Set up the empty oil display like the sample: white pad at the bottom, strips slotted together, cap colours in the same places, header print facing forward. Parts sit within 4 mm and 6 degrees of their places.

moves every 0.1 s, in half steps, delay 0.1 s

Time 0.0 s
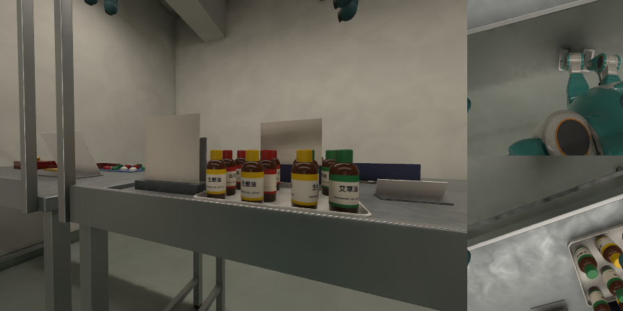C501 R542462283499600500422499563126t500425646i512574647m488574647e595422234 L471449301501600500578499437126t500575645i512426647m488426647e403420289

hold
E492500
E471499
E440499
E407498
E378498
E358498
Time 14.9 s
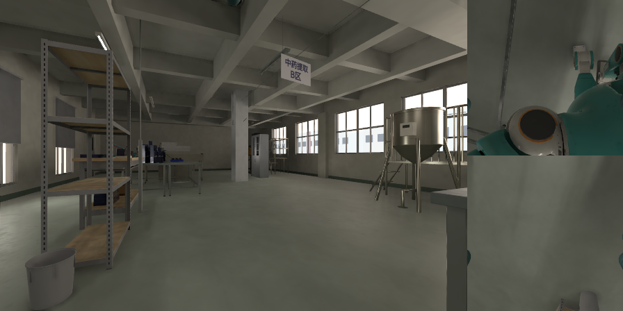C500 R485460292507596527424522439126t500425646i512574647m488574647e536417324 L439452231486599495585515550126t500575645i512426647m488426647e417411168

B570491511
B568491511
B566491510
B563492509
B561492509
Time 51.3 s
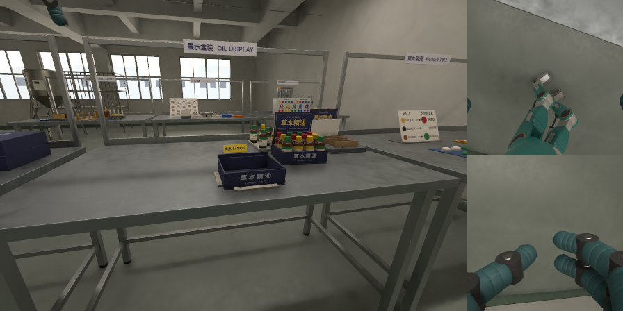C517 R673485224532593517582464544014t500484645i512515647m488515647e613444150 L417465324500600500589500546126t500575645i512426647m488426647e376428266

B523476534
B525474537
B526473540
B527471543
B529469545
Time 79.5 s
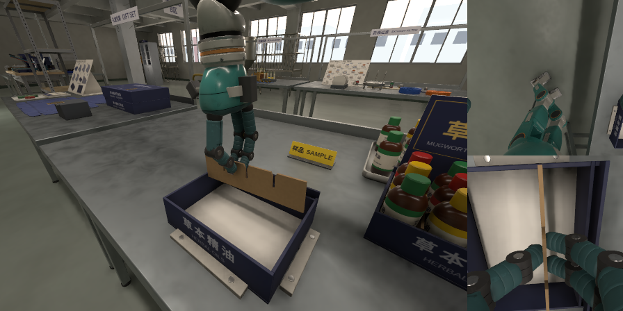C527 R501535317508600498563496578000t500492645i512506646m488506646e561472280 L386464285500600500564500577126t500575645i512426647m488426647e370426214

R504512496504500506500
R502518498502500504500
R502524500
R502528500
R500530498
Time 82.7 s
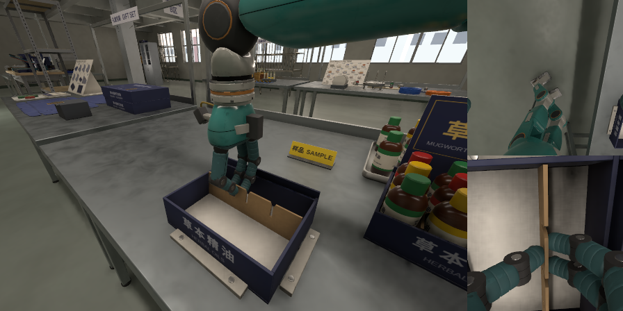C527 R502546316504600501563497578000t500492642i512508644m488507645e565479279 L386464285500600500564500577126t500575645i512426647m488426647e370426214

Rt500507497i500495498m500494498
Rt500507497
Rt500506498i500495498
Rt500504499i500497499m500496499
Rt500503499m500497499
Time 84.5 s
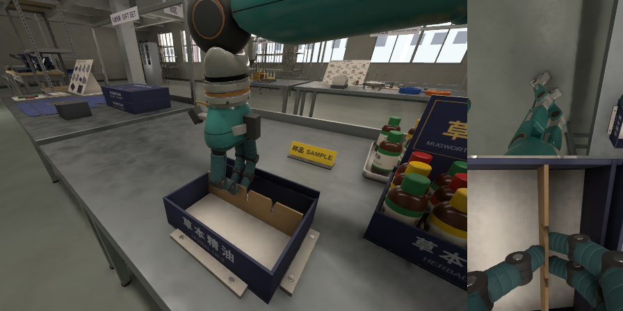C527 R502546316507599508559489580000t500493643i512508645m488507645e564478279 L386464285500600500564500577126t500575645i512426647m488426647e370426214

hold
R498502500502500498500
R498502498504500496500e494490502
hold
hold
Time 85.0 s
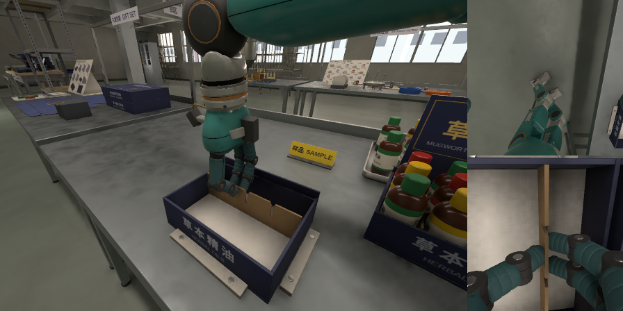C527 R502546316509599509559487580000t500493643i512508645m488507645e564477280 L386464285500600500564500577126t500575645i512426647m488426647e370426214

hold
Rt500512494i500490495m500490495
Rt500504499i500496499m500496499
Rt500499500i500501500m500501500
Rt500498500i500502500m500502500
Rt500497500i500503500m500503500
hold
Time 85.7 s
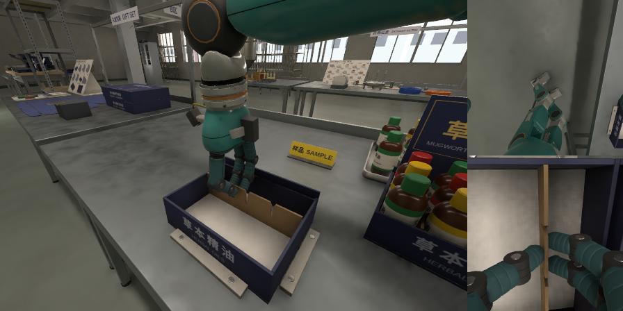C527 R502546316509599510559487579001t500491644i512510646m488509646e564477280 L386464285500600500564500577126t500575645i512426647m488426647e370426214

hold
Rt500498500i500502500m500503500
Rt500497501i500503500m500504500
Rt500496502i500503501m500504501
Rt500497501
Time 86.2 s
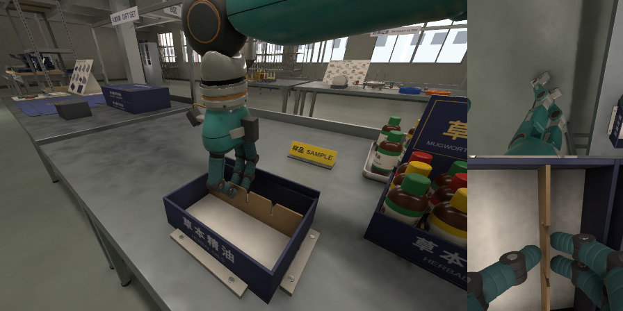C527 R502546316509599510559487579007t500488644i512512646m488512646e564477280 L386464285500600500564500577126t500575645i512426647m488426647e370426214

Rt500498501
hold
Rt500499500
R502492502
R502482502
R502468502
R502458502
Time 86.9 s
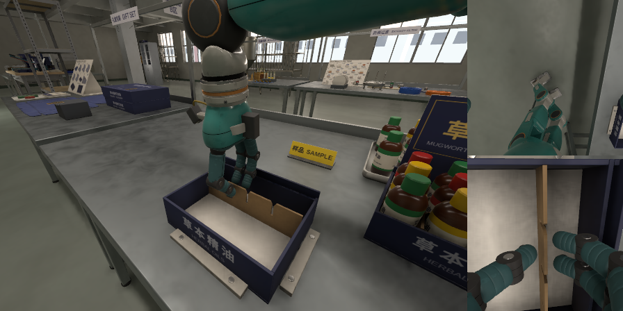C527 R502544316509599510559487579013t500484645i512515647m488514647e564476280 L386464285500600500564500577126t500575645i512426647m488426647e370426214

R510444500
R526436496
R558444490
R588454487498502502500
R602460485e600472475
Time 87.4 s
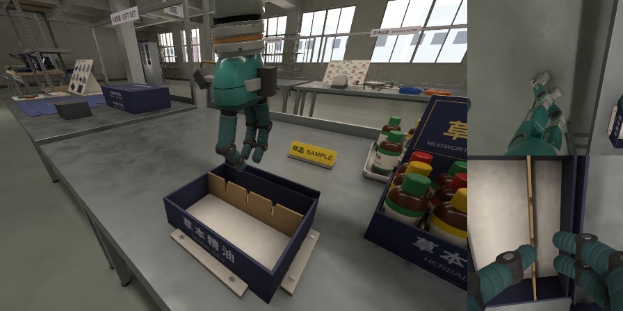C527 R508530315509599510559487580013t500484645i512515647m488515647e571469279 L386464285500600500564500577126t500575645i512426647m488426647e370426214

R604460485498500502500e596470469
R602460485e592474463
R602462483496502500500e588478457
R602460485496502502500e582476453
R602460485
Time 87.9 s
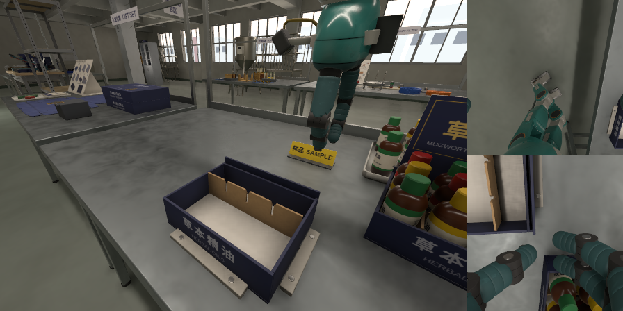C527 R536519311507599508560489579013t500484645i512515647m488515647e597462270 L386464285500600500564500577126t500575645i512426647m488426647e370426215

R602462485496502500500
R602460485496502500500
R602460485
R602462485498500502500
R602464485
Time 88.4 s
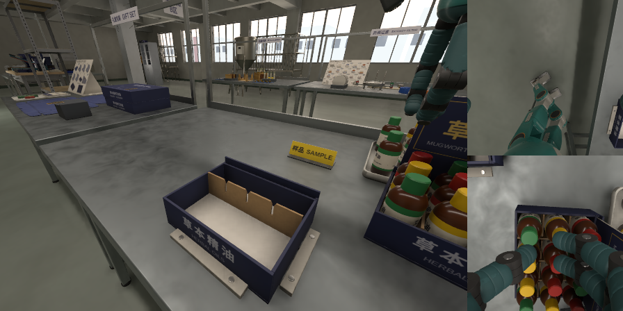C527 R563508306506600506561492579013t500484645i512515647m488515647e616456254 L386464285500600500564500577126t500575645i512426647m488426647e370426214

R604466483496502502500
R606470483
R608474485e532478434
R608482483498500500500
R608488483498502502500
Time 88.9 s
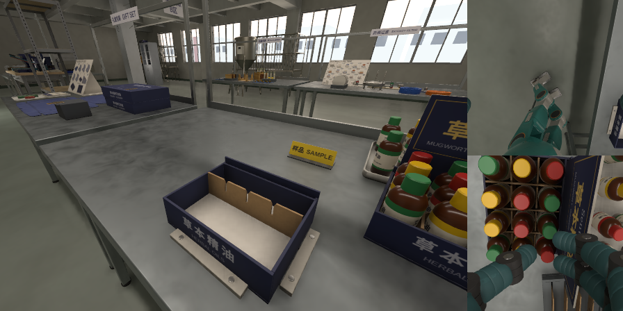C527 R591500301503600504562494578013t500484645i512515647m488515647e628451236 L386464285500600500564500577126t500575645i512426647m488426647e370426215

R610500483496502502500
R610506483
R606516483498500500500
R604526483498500500500
R598542485498502500500
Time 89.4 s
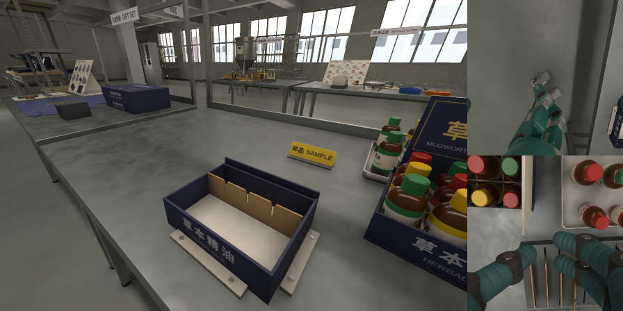C527 R620500296502600503562497578013t500484645i512515647m488515647e633450222 L386464285500600500564500577126t500575645i512426647m488426647e370427214

R592558485498502500500
R582572487498500502500
R576578487498500502500
R570578488e502516500
R564572488
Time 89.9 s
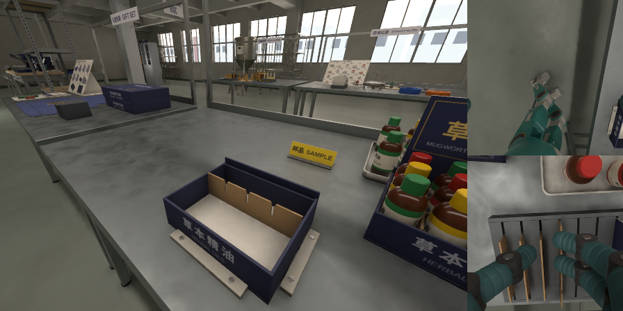C527 R644516292500600501563500578013t500484645i512515647m488515647e635454218 L386464285500600500564500577126t500575645i512426647m488426647e370427215

R550556492500500500500
R536542492498500500500
R520522496
hold
hold
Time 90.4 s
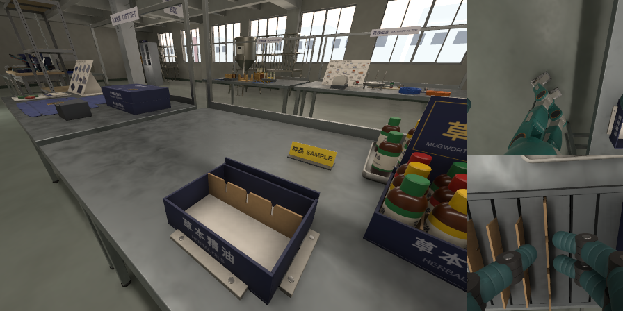C527 R656530289499600500563501577013t500484645i512515647m488515647e635459219 L386464285500600500564500577126t500575645i512426647m488426647e370427215

hold
hold
R510514494
R520528486
R526540478
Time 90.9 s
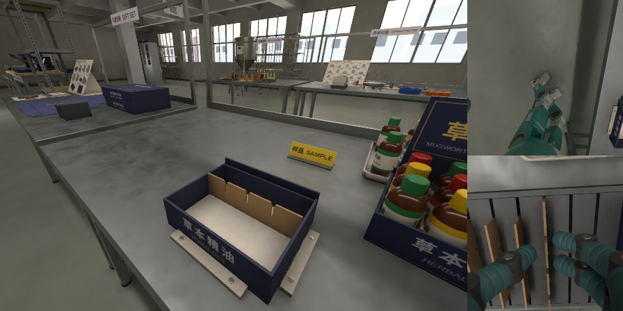C527 R657531289500600500563500577013t500484645i512515647m488515647e636459219 L386464285500600500564500577126t500575645i512426647m488426647e370427215

R528544476
R524544480
R514538488
R506534494
R502530498
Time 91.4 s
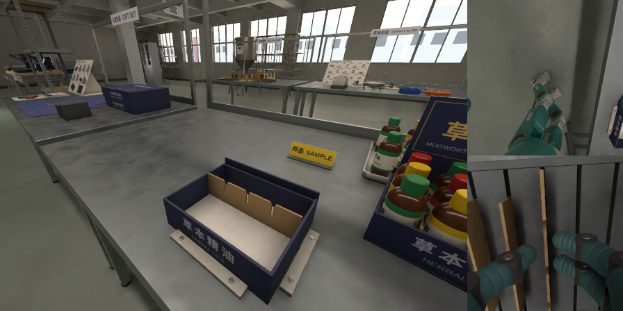C527 R663542284500600500563500577013t500484645i512515647m488515647e636463218 L386464285500600500564500577126t500575645i512426647m488426647e370427215

R500520500
hold
hold
Rt500504500i500496500m500496500
Rt500505500i500495500m500495500
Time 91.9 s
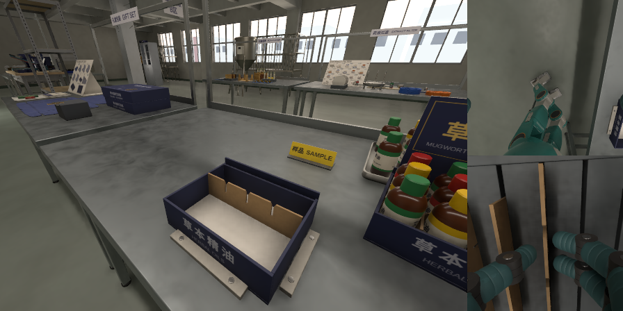C527 R663546284500600500563500577013t500484645i512515647m488514647e636465219 L386464285500600500564500577126t500575645i512426647m488426647e370427215

Ri500495500m500495500
Rt500505500i500495500m500495500
Rt500505500i500495500m500495500
Rt500505500i500494500m500495500
Rt500503498i500497498m500497498
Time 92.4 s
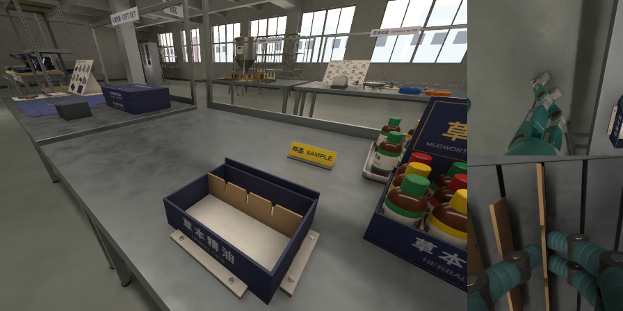C527 R663546284500600500563500577001t500491646i512508647m488508647e636465219 L386464285500600500564500577126t500575645i512426647m488426647e370427215

Rt500511494i500491495m500491495
Rt500518489i500486492m500486492
Rt500520489i500485492m500485492
Ri500485493m500485493
hold
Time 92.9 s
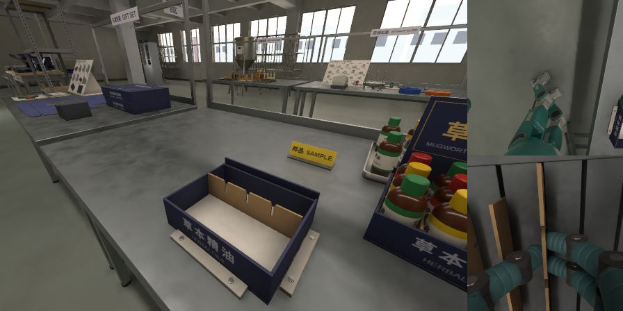C527 R663546284500600500563500577000t500492644i512507646m488507646e636465218 L386464285500600500564500577126t500575645i512426647m488426647e370427215

hold
R500480500
R500460500
R498446500
R494440500
R486424504
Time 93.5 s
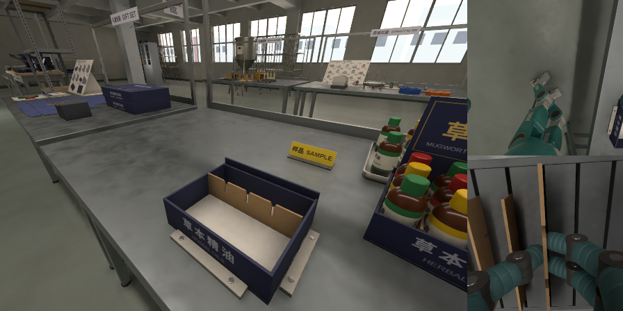C527 R663537284500600500563500577000t500492644i512507646m488507646e636462217 L386464285500600500564500577126t500575645i512426647m488426647e370427215

R474412506
R460406506
R450406506500500498500
R436416510
R424426511
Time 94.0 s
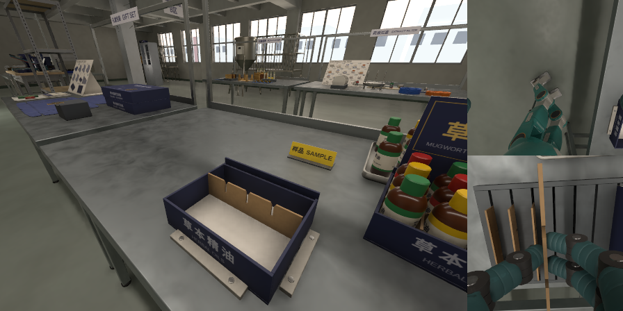C527 R653514285501600500563499578000t500492644i512507646m488507646e636453213 L386464285500600500564500577126t500575645i512426647m488426647e370427215

R416434511500502500500
R412436511500502498500e494478510
R412438511
R410440511
R406452513500500500500
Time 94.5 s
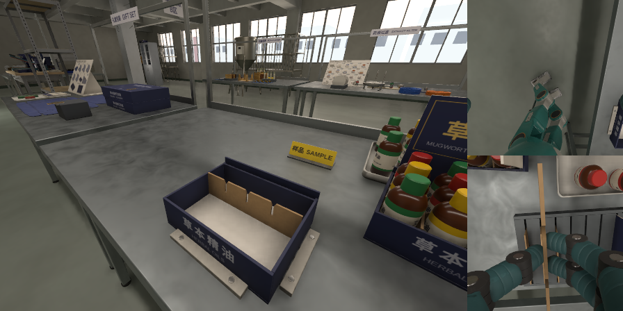C527 R630496288502600500564498577000t500492644i512507646m488507646e635447214 L386464285500600500564500577126t500575645i512426647m488426647e370427215

R400468513
R396486513500500498500
R394502513
R394518513
R396528513500498500500
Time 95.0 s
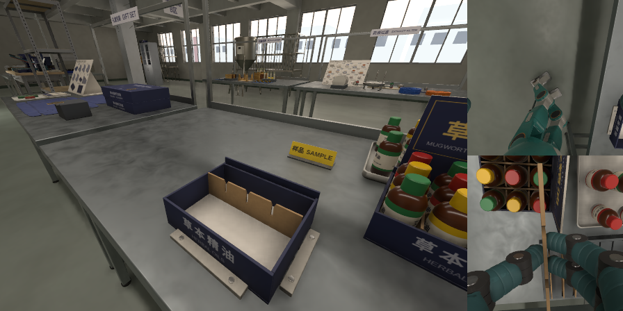C527 R603491292504600500564497577000t500492644i512507646m488507646e632448225 L386464285500600500564500577126t500575645i512426647m488426647e370426215

R398530513e476510560
R396530511500500500500e470508564
R396532511
R396532513502500498500
R396530513
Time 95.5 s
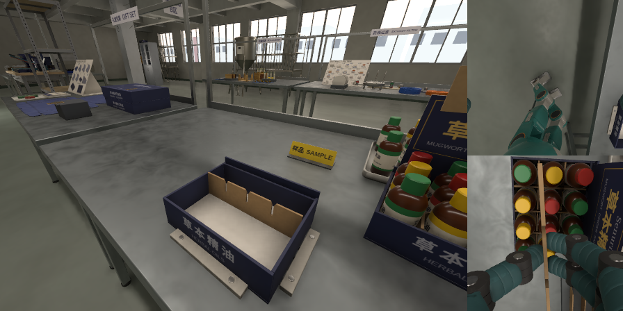C527 R575499296505600500563497577000t500492644i512507646m488507646e625451241 L386464285500600500564500577126t500575645i512426647m488426647e370426215

R396530511
R396530511500500500500
R396530513
R398530513500500498500e426512564
R398532511e422510557
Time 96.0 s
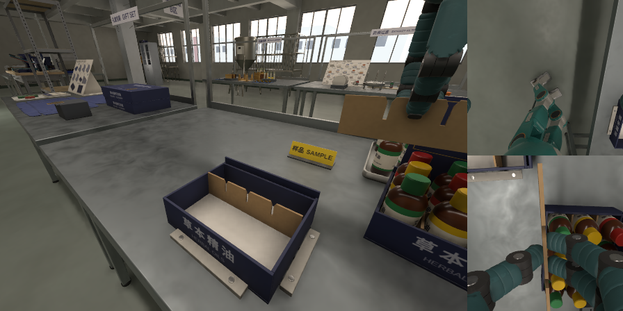C527 R547507299507600500563496577000t500492644i512507646m488507646e609456261 L386464285500600500564500577126t500575645i512426647m488426647e370426214

R396532511
R396530513
R398530513502500498500
R398530511
R396530511
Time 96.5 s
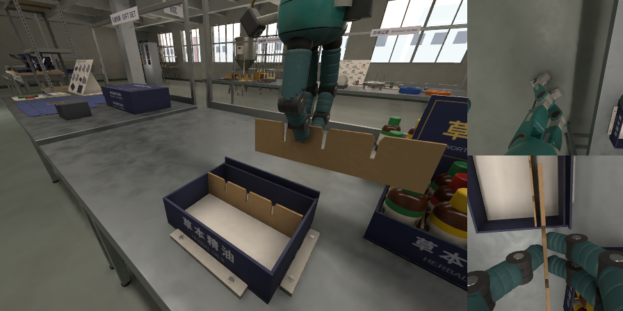C527 R520516303509600500563494577000t500492644i512507646m488507646e586460275 L386464285500600500564500577126t500575645i512426647m488426647e370426214

R398532511500500500500
R408536511
R422540509e420514507
R454544506502498500500e450516504
R484542502
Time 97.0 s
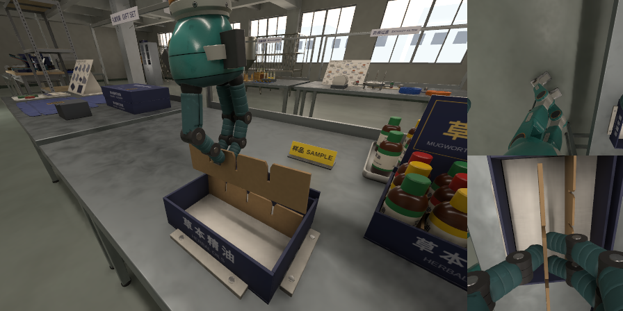C527 R496525306510599500563494577000t500492644i512507646m488507646e561465280 L386464285500600500564500577126t500575645i512426647m488426647e370426214

R500530500500500500500
hold
hold
hold
R498508500
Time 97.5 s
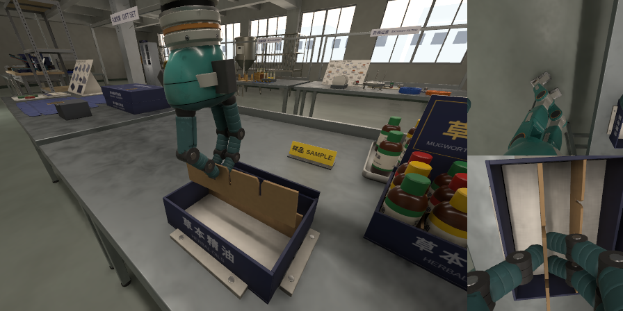C527 R495530306511599500563493578000t500492644i512507646m488507646e558468281 L386464285500600500564500577126t500575645i512426647m488426647e370426214

R498518502498500500500
R498520502
R498516504498500502500
R498510504
R496506504
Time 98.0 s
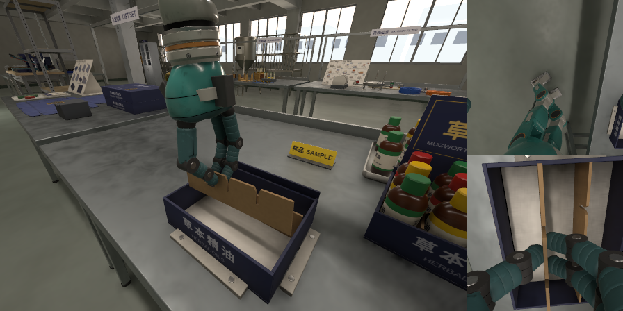C527 R494534307510600499563495578000t500492644i512507646m488507646e558470280 L386464285500600500564500577126t500575645i512426647m488426647e370426214

R496504502502500502500
R498504500502500504500
R502506498504500506500
R504510498506500508500
R504516498506500508500
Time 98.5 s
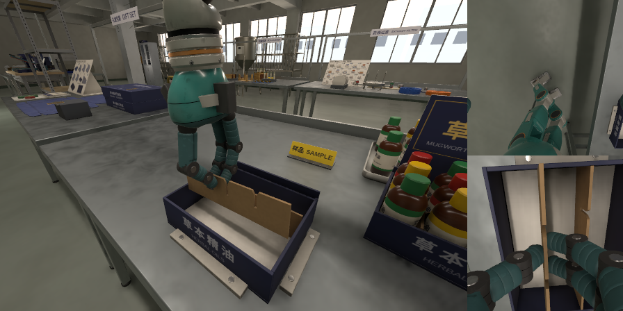C527 R494536307507600501563495577000t500493644i512507646m488507646e559471280 L386464285500600500564500577126t500575645i512426647m488426647e370426215

R502522496
R500528498
R500532500
R500532500t500518491i500484492
R500530500
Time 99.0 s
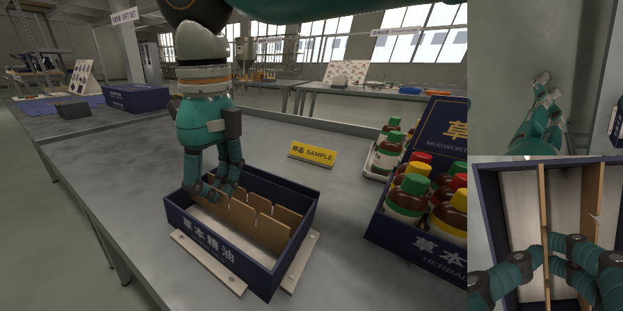C527 R495542307504600503563495577000t500493644i512507646m488507646e562475280 L386464285500600500564500577126t500575645i512426647m488426647e370426215

R500520500
hold
hold
R498502500502498500500
R498504498504498498500
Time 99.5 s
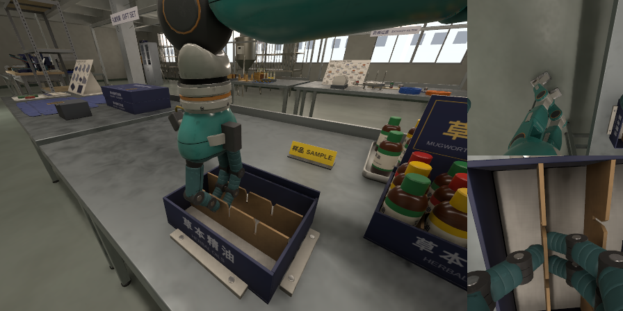C527 R495546307504600503563495577000t500493645i512507646m488507646e562478280 L386464285500600500564500577126t500575645i512426647m488426647e370426214

R498504498504498498500
R500504500504500498500
R500502500502500498500
Rt500513493i500488494m500488495
Rt500505498i500496498m500496498
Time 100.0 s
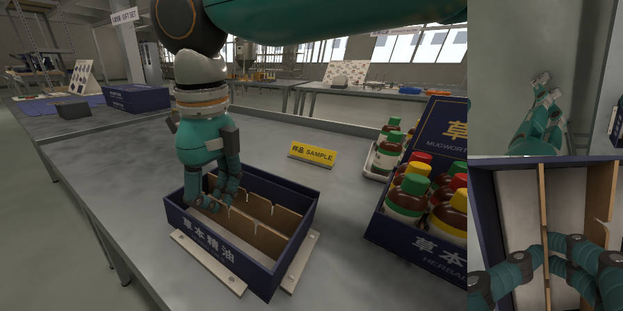C527 R495547307506600506562492578000t500493645i512507646m488507646e561478280 L386464285500600500564500577126t500575645i512426647m488426647e370426215

Rt500499500i500501500m500501500
Rt500498500i500502500m500502500
Rt500497500i500503500m500503500
Rt500496500i500504500m500504500
Rt500494500i500505500m500505500
hold
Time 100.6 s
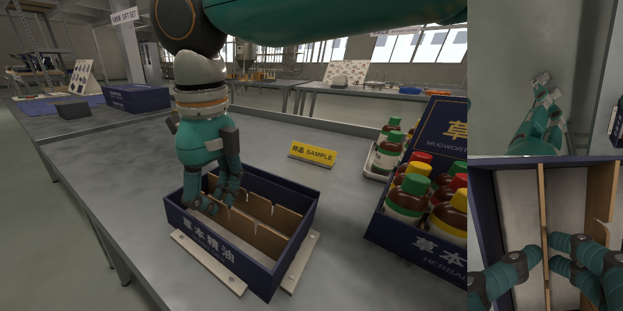C527 R495547306506600506562492578006t500488645i512511646m488511646e561478280 L386464285500600500564500577126t500575645i512426647m488426647e370426215

Ri500503500m500503500
hold
hold
Rt500500501
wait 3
R500486500
